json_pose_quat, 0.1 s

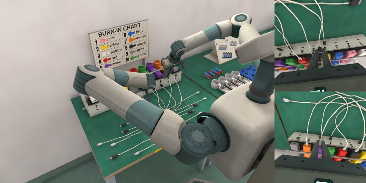R 677 -112 951, 38 0 -92, 0 100 0, 12. L 673 141 920, 68 1 -74, -2 100 0, 16. Base. Camera -161 535 1657, 70 -35 -62, -49 -87 -5
{"right": {"position": [0.677, -0.112, 0.951], "rotation": [0.195, 0.002, 0.981, 0.000], "gripper": 0.012}, "left": {"position": [0.673, 0.141, 0.920], "rotation": [0.363, -0.007, 0.932, 0.005], "gripper": 0.016}, "base": [0.000, 0.000, 0.000]}

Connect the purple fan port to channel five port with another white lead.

{"right": {"position": [0.688, -0.111, 0.932], "rotation": [0.197, -0.002, 0.980, 0.001], "gripper": 0.000}, "left": {"position": [0.683, 0.129, 0.861], "rotation": [0.364, -0.004, 0.931, 0.003], "gripper": 0.000}}
